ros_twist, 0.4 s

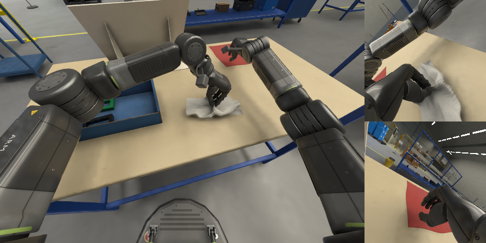R 874 -262 41, 50 -2 -87, 87 -4 50, 15, tips 15 32 124, 21 62 125, 4 62 126, -12 63 122, -27 65 109. L 548 -128 27, 0 -2 -100, -9 100 -2, 0, tips 16 -36 125, 22 -50 126, 5 -50 125, -13 -47 122, -27 -49 110. Base. Head 0 39. Camera 216 -1 373, 57 0 -82, 0 -100 0

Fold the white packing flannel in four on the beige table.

right_twist: {linear: {x: -0.001, y: 0.000, z: 0.001}, angular: {x: 0.00, y: 0.00, z: 0.00}}
right_gripper: {position: 0.016}
right_thumb: {thumb_x: 0.000, thumb_y: 0.000, thumb_z: 0.000}
right_index: {index_x: 0.000, index_y: 0.000, index_z: 0.000}
right_middle: {middle_x: 0.000, middle_y: 0.000, middle_z: 0.000}
right_ring: {ring_x: 0.000, ring_y: 0.000, ring_z: 0.000}
right_little: {little_x: 0.000, little_y: 0.000, little_z: 0.000}
left_twist: {linear: {x: -0.001, y: 0.001, z: 0.095}, angular: {x: -0.06, y: 0.00, z: 0.00}}
left_gripper: {position: 0.000}
left_thumb: {thumb_x: 0.000, thumb_y: 0.000, thumb_z: 0.000}
left_index: {index_x: -0.002, index_y: 0.003, index_z: -0.002}
left_middle: {middle_x: 0.000, middle_y: 0.000, middle_z: 0.000}
left_ring: {ring_x: 0.000, ring_y: 0.000, ring_z: 0.000}
left_little: {little_x: 0.000, little_y: 0.000, little_z: 0.000}
cmd_vel: {linear: {x: 0.000, y: 0.000}, angular: {z: 0.000}}
head: {pan: 0.00, tilt: 0.00}
